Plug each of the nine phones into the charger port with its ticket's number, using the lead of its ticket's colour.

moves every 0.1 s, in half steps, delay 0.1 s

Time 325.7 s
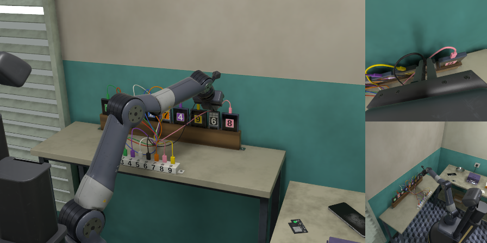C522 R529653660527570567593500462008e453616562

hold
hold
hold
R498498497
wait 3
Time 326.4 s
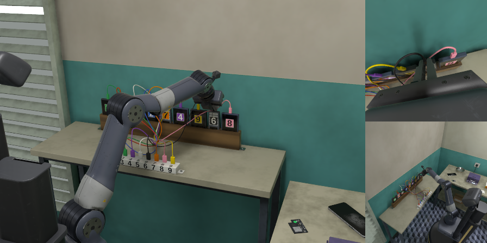C522 R529652660527569567593500462008e453616562

R499500498
R499500498500500500510
R499500498
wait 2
R498498497
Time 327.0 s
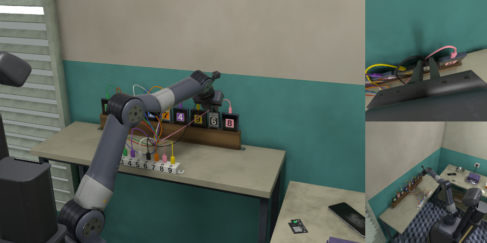C522 R529653660527569567593500462018e453616562

R496488490
R494472487
R494446487502502499500
R496422486503502498500
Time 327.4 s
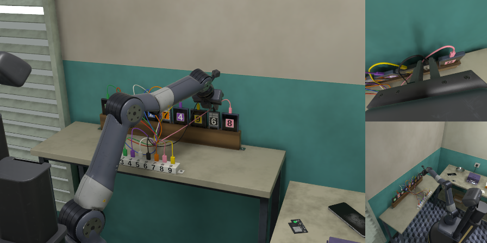C522 R528649658527569567593500462018e451614560

R494404483507500496500
R492402475508500498500
R483408457
R475424436502500499500
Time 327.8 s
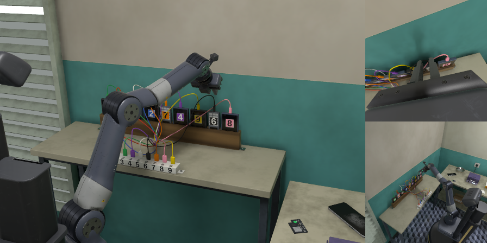C522 R527628653529566569592500462018e449612557

R467440419499500498500
R465458411497500502500
R465460416493500504500
R470460427493498504500
